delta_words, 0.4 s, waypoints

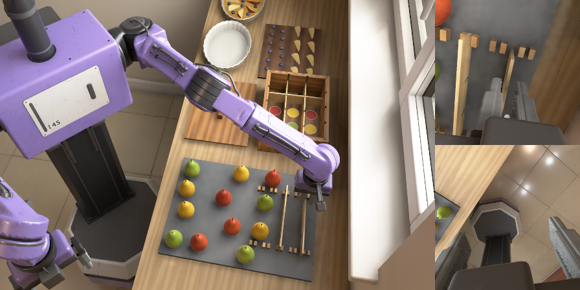R -301 806 245, 0 100 0, -80 0 -60, 94. L 252 1133 571, 0 100 0, 99 1 -16, 16. Base. Camera 1205, -1 83 56, 100 1 0

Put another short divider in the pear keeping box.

R away 1 L down 24 tipaway 0 B500500500
